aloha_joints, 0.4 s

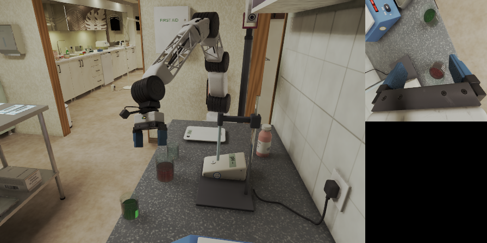R joints 16 19 22 74 23 41 -9, 1028 -235 186, 49 13 -86, -28 -91 -30, 94. Camera 1686 -12 553, -91 -15 -39, -16 99 -1
[0.276, 0.324, 0.388, 1.294, 0.406, 0.709, -0.158, 1.00]

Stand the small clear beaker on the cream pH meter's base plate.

[0.298, 0.445, 0.428, 1.146, 0.526, 0.664, -0.790, 1.00]
